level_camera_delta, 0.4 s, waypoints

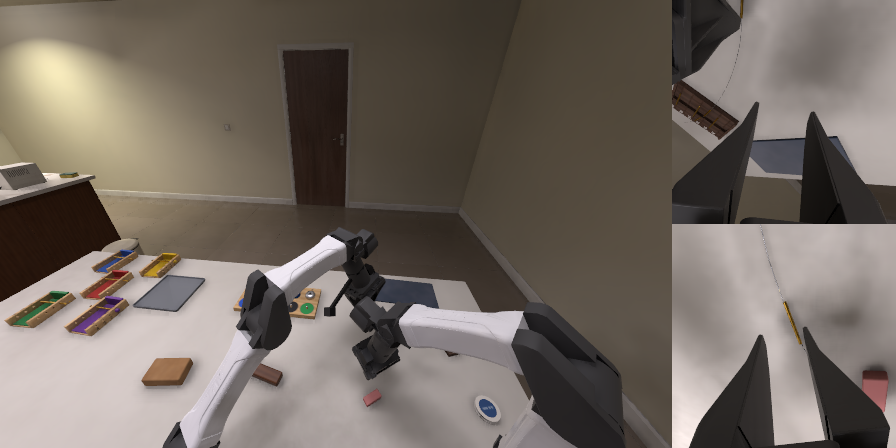R 134 633 379, -12 96 24, 45 26 -85, 29. L 80 553 459, 41 91 -1, -59 28 76, 37. Camera 672, 0 48 88, 100 0 0

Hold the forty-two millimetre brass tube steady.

R527468470521502510509 L500500500
